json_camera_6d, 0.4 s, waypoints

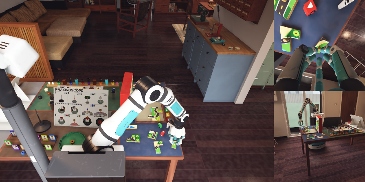R 266 347 1277, -2 80 60, 85 33 -40, 23, tips 0 -19 147, 18 -6 147, 11 16 147, -12 16 146, -18 -6 147. Base. Camera 1880, 2 -80 -60
{"arm": {"position": [0.266, 0.347, 1.277], "rotation": [0.521, -0.505, 0.688, 0.853, 0.332, -0.403], "gripper": 0.023, "thumb": [0.000, -0.019, 0.147], "index": [0.018, -0.006, 0.147], "middle": [0.011, 0.016, 0.147], "ring": [-0.012, 0.016, 0.146], "little": [-0.018, -0.006, 0.147]}, "base": [0.000, 0.000, 0.000]}

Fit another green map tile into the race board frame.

{"arm": {"position": [0.265, 0.368, 1.294], "rotation": [0.516, -0.508, 0.690, 0.856, 0.329, -0.398], "gripper": 0.018, "thumb": [0.000, -0.016, 0.147], "index": [0.015, -0.004, 0.147], "middle": [0.009, 0.012, 0.147], "ring": [-0.010, 0.013, 0.146], "little": [-0.015, -0.005, 0.147]}, "base": [0.000, 0.000, 0.000]}
